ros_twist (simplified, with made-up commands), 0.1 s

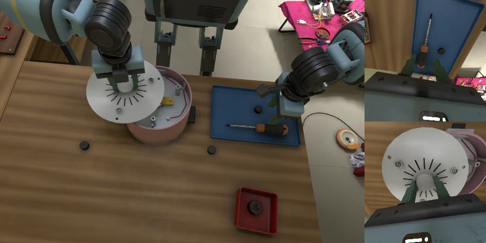R 385 -169 178, 0 -1 -100, -26 96 -1, 43. L 402 253 130, 0 0 -100, -100 4 0, 46. Base. Camera 718 -31 730, -40 4 -92, -7 100 7

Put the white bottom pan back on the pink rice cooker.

right_twist: {linear: {x: -0.005, y: 0.210, z: -0.008}, angular: {x: -0.01, y: 0.00, z: 0.25}}
right_gripper: {position: 0.032}
left_twist: {linear: {x: 0.004, y: 0.003, z: -0.191}, angular: {x: 0.02, y: -0.01, z: 0.11}}
left_gripper: {position: 0.046}
cmd_vel: {linear: {x: 0.000, y: 0.000}, angular: {z: 0.00}}
